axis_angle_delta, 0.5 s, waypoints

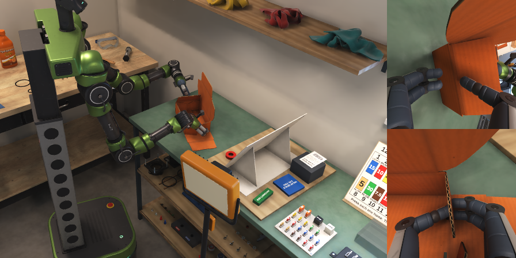R 671 -107 13, 71 -3 -70, -4 -100 0, 0, tips 0 -7 127, 12 7 130, -12 8 129. L 672 133 74, 19 -72 -67, -38 -68 62, 28, tips 0 23 128, 12 -23 130, -12 -22 130. Base. Camera -150 -1681 1315, 35 73 -59, 92 -40 5

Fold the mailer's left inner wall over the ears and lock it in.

right position: -0.1 0.1 -1.2; rotation: -0.04 -1.00 0.00 1.9; thumb: 0.0 1.3 -0.9; index: 0.0 -1.1 -0.6; middle: 0.0 -1.2 -0.6
left position: 0.0 -1.2 -0.4; rotation: 0.68 -0.61 0.40 1.1; gripper: 3.2; thumb: 0.0 0.4 0.2; index: 0.0 0.0 0.0; middle: 0.0 0.0 0.0
base: 0.0 0.0 0.0
